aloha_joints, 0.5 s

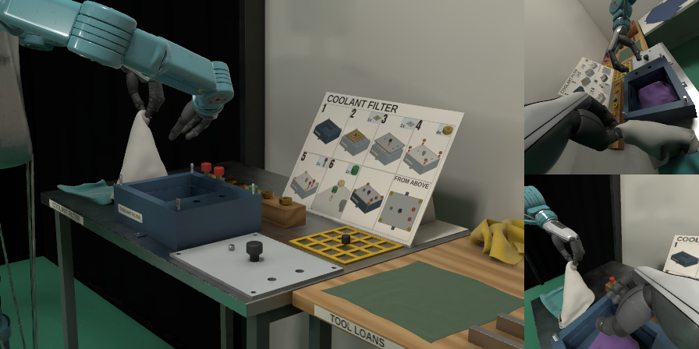R joints 46 78 -65 95 140 -46 -28, 397 -301 210, -30 64 -71, 91 42 0, 37, tips 15 21 124, 21 72 126, 4 73 126. L joints 75 15 -83 99 56 -60 28, 432 -81 227, 0 -1 -100, -53 85 -1, 0, tips 16 -44 122, 21 -57 125, 4 -54 123. Torso joints 418. Base. Camera -447 -1663 511, 60 76 -24, 79 -62 0
[1.303, 0.260, -1.446, 1.724, 0.985, -1.055, 0.483, 0.00, 0.016, -0.044, 0.122, 0.021, -0.057, 0.125, 0.004, -0.054, 0.123, 0.799, 1.359, -1.138, 1.662, 2.451, -0.811, -0.487, 0.38, 0.015, 0.021, 0.124, 0.021, 0.072, 0.126, 0.004, 0.073, 0.126, 0.418, 0.000, 0.000, 0.000]

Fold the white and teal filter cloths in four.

[1.351, 0.281, -1.441, 1.790, 1.021, -1.092, 0.524, 0.00, 0.017, -0.056, 0.117, 0.020, -0.047, 0.121, 0.004, -0.053, 0.123, 0.799, 1.359, -1.138, 1.661, 2.451, -0.810, -0.488, 0.38, 0.015, 0.020, 0.125, 0.021, 0.072, 0.126, 0.004, 0.073, 0.126, 0.418, 0.000, 0.000, 0.000]
